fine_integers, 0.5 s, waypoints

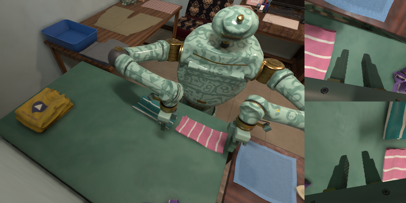R 500 -162 893, 9 0 -100, -99 4 -9, 25. L 500 135 892, 26 0 -96, 96 -5 26, 25. Base. Camera 904 -106 1541, -62 -18 -77, -32 95 3
49959,-16201,89298,-21255,22210,-988,2479,50033,13467,89246,21337,20276,2837,2480,0,0,0

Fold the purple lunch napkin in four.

50006,-16273,89277,-21251,22209,-979,2479,50051,13433,89229,21342,20279,2842,2480,1986,1803,239
